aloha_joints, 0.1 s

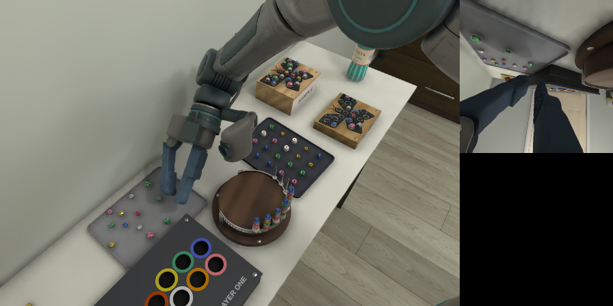R joints 27 68 72 49 82 -139, 615 -93 63, -2 86 -52, -99 4 10, 14. Torso joints 103. Base. Camera 410 145 565, 25 -58 -78, -92 -39 0
[0.477, 1.180, 1.263, 0.857, 1.437, -2.419, 0.16, 0.103, 0.000, 0.000, 0.000]

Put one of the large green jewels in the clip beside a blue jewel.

[0.432, 1.217, 1.227, 0.865, 1.432, -2.416, 0.16, 0.103, 0.000, 0.000, 0.000]
